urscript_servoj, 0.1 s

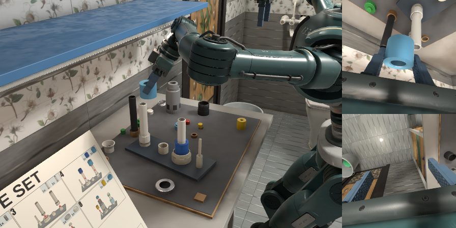R joints 138 70 -100 120 -57 112 -125, 309 -298 1191, 0 0 -100, 0 100 0, 110. L joints 104 48 -98 108 -112 86 -96, 540 243 1064, 49 22 -84, -41 91 0, 52. Torso joints 412. Base. Camera 67 1016 1427, 40 -79 -46, -89 -45 -1
servoj([2.4090, 1.2166, -1.7473, 2.0869, -0.9960, 1.9467, -2.1849]) # right
rq_move(0) # right
servoj([1.8180, 0.8356, -1.7119, 1.8777, -1.9621, 1.4955, -1.6675]) # left
rq_move(134) # left
set_torso([0.412])
set_base([0.000, 0.000, 0.0000])

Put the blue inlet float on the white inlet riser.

servoj([2.4086, 1.2172, -1.7477, 2.0863, -0.9973, 1.9470, -2.1863]) # right
servoj([1.8216, 0.9310, -1.7080, 1.8943, -1.9605, 1.4567, -1.7740]) # left
rq_move(138) # left
set_base([0.000, 0.000, 0.0001])
